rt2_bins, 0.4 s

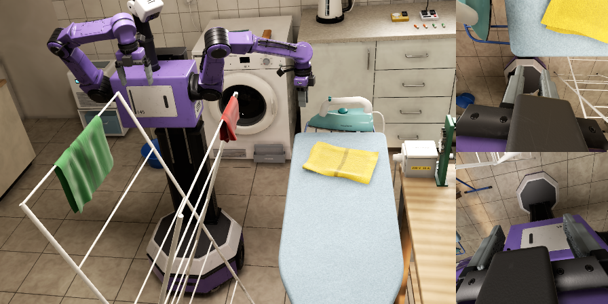R 283 28 1279, 0 0 -100, 0 -100 0, 94. L 72 618 1065, 1 -1 -100, 98 -19 2, 26. Camera 1804 747 2028, -80 -22 -56, -18 98 -12

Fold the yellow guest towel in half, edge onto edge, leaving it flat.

0 128 128 128 128 128 128 0 144 161 72 125 116 102 184
